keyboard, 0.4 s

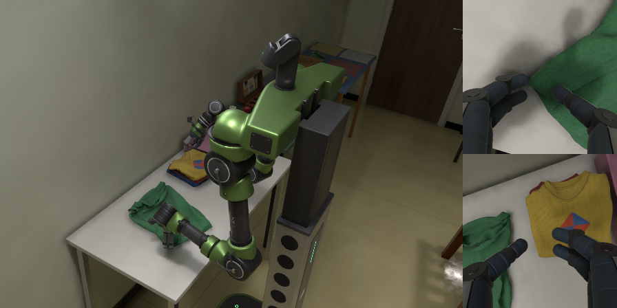R -110 1116 1723, -30 94 17, 65 7 75, 30, tips 0 -24 145, 12 23 146, -12 23 146. L -156 1295 1269, 0 100 5, 5 -5 100, 30, tips 0 24 145, 12 -23 146, -12 -23 147. Base. Camera 1328, 4 55 83, 100 -8 0

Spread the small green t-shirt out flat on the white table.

R> x1 L> d1 f8
